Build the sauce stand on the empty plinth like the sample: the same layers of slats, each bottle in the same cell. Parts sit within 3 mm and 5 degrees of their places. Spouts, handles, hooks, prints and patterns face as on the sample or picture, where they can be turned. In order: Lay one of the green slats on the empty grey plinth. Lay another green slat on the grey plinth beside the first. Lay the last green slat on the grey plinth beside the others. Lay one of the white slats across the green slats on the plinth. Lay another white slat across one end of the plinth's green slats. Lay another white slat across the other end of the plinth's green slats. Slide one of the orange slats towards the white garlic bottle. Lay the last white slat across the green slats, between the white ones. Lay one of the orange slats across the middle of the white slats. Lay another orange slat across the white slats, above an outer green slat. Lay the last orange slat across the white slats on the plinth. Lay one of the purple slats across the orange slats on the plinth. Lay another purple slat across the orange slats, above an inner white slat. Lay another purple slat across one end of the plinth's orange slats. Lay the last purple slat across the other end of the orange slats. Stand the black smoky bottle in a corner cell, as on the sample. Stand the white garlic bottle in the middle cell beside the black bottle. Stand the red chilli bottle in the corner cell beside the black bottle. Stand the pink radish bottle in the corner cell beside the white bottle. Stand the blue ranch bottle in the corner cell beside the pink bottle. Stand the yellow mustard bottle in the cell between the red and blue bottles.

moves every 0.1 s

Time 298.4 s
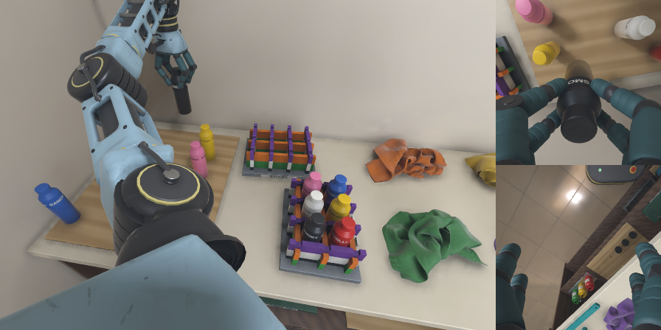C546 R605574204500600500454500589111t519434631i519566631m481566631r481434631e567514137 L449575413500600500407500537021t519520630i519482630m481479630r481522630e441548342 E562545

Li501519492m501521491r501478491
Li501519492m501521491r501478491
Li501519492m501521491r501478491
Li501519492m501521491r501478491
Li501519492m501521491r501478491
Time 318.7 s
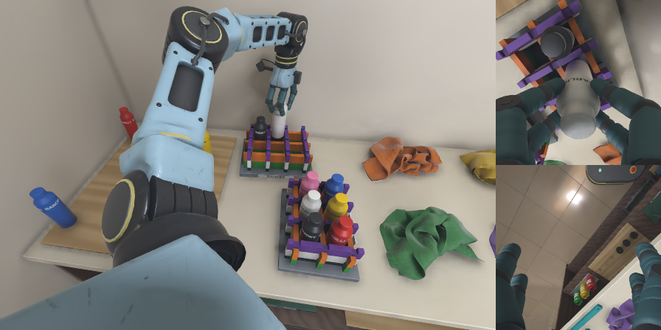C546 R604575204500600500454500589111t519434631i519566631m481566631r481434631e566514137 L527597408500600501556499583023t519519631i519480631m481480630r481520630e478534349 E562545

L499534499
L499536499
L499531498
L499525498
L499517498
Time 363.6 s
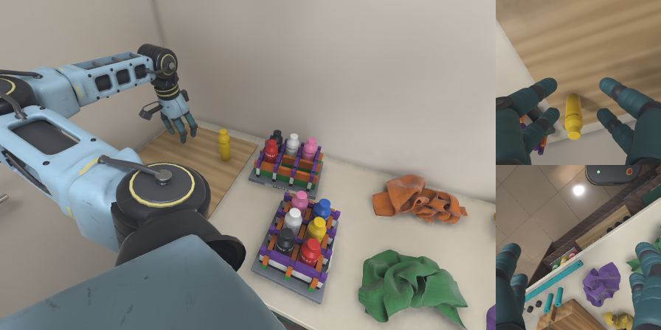C546 R605574204500600500454500589111t519434631i519566631m481566631r481434631e566514138 L447606391502599512427494568041t519529631i519471631m481471631r481529631e416544315 E562545

L445504492501476500500e491498479
L444504493501476501500e492499480
L445504493502476501500
L445505493502476501500
L445505493502476501500
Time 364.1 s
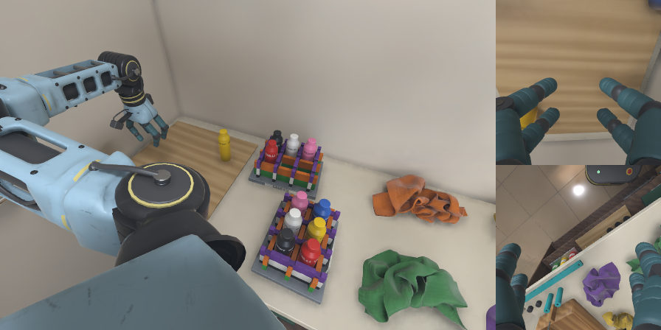C546 R605574204500600500454500589111t519434631i519566631m481566631r481434631e566514138 L424608388498599514408493538041t519529631i519471631m481471631r481529631e412544306 E562545

L445506493502476501500
L445506493501476501500e497505491
L445506493501476501500
L445507493501476502500
L445507493502476502500
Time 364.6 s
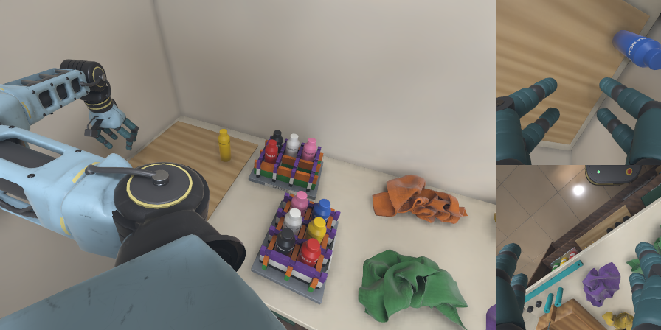C546 R605574204500600500454500589111t519434631i519566631m481566631r481434631e567514138 L400611386492599514400492503041t519529631i519471631m481471631r481529631e411546303 E562545

L446508493502477502500
L449509493501478502500
L454509494501480502500
L469507496501486502500
L484503498
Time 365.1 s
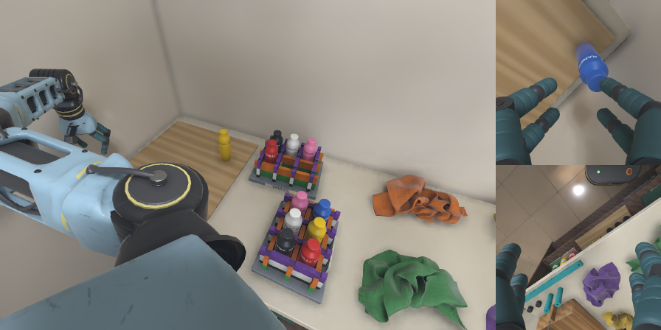C546 R605574204500600500454500589111t519434631i519566631m481566631r481434631e567514138 L379615384487598512404490473041t519529631i519471631m481471631r481529631e412548306 E562545

L495501499500497501500
hold
hold
hold
L491505498500496500500
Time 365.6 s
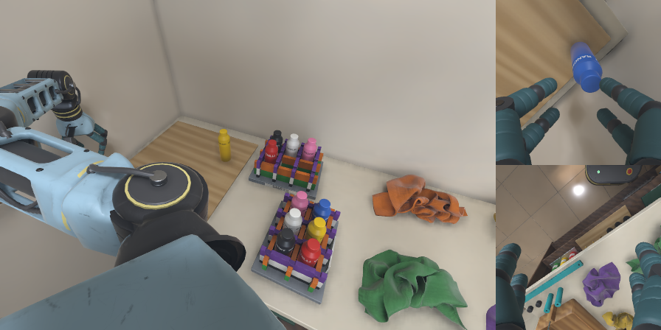C546 R605574204500600500454500589111t519434631i519566631m481566631r481434631e567514138 L378616384485598512405490470041t519529631i519471631m481471631r481529631e412548307 E562545

L482511498501492501500
L483515498
L490514499e500513505
L497509499500498500500e500510503
Le500505501
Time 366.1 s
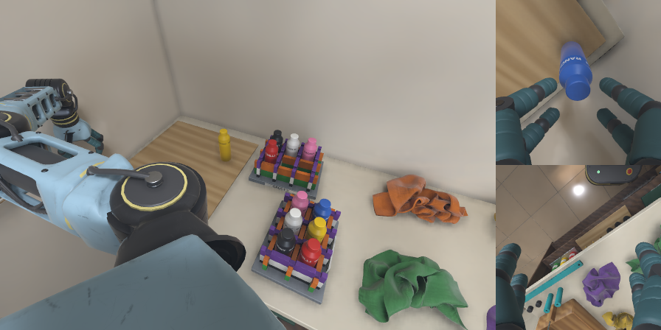C546 R605574204500600500454500589111t519434631i519566631m481566631r481434631e567514138 L373621383484598511408489463041t519529631i519471631m481471631r481529631e412552309 E562545

hold
hold
L500500499
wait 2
L500503499500498500500
L500506498501496499500
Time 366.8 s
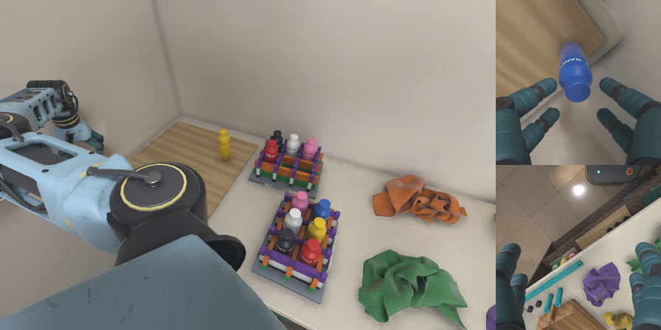C546 R605574204500600500454500589111t519434631i519566631m481566631r481434631e567514138 L373622383484598511408489462041t519529631i519471631m481471631r481529631e412553309 E562545

L500511497501493499500
L500515497502491499500
L500521497501493499500
L501525498501495499500
L501524498
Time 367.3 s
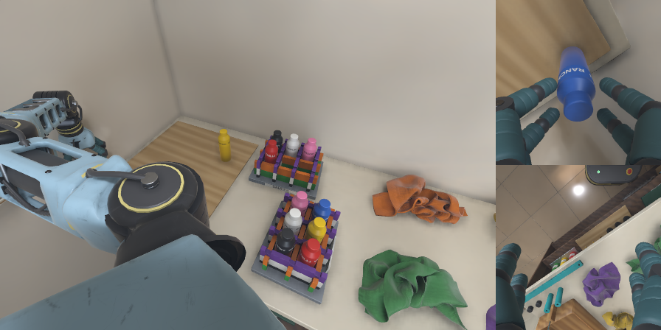C546 R605574204500600500454500589111t519434631i519566631m481566631r481434631e567514138 L373629383485598511412492453041t519529631i519471631m481471631r481529631e412556310 E562545

L501519499
L500511499
L500505499
hold
hold
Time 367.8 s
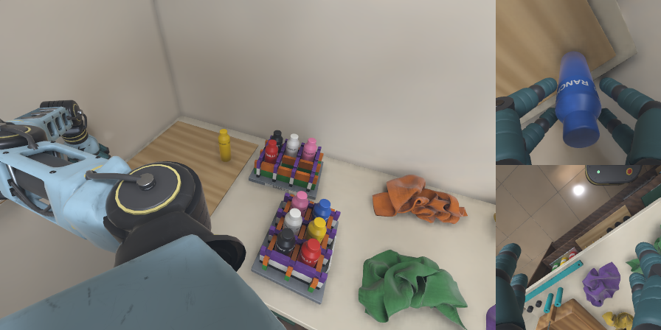C546 R605574204500600500454500589111t519434631i519566631m481566631r481434631e567514138 L373634383485598511412492452041t519529631i519471631m481471631r481529631e413559310 E562545

hold
hold
hold
L502499500
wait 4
Lt500494499i500504500m500506499r500495500
